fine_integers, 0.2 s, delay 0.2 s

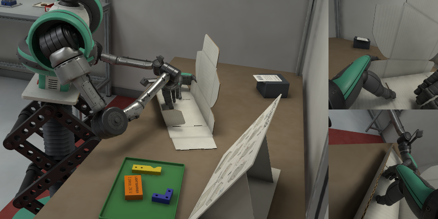R 417 48 17, 20 3 -98, -11 99 1, 63, tips 12 11 124, 19 88 124, 4 89 125, -12 90 121, -28 92 108. L 521 162 27, 25 -81 -53, -95 -10 -30, 92, tips 20 8 124, 21 -99 125, 4 -99 125, -12 -100 121, -28 -100 105. Base. Camera 294 -1463 748, 6 90 -44, 100 -5 4
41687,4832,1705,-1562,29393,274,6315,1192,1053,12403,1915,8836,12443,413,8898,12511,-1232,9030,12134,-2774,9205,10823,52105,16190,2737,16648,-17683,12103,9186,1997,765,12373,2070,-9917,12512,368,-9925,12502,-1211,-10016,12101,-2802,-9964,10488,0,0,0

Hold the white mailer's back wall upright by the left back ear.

41894,4454,-34,-1597,29551,-167,6881,1493,502,12436,2125,8952,12509,415,8918,12513,-1245,9079,12173,-2757,9162,10798,52373,15796,979,16608,-17818,12277,7629,-803,-335,12173,2069,-9759,12611,366,-9911,12502,-1189,-9938,12076,-2797,-9917,10488,0,-2,-1
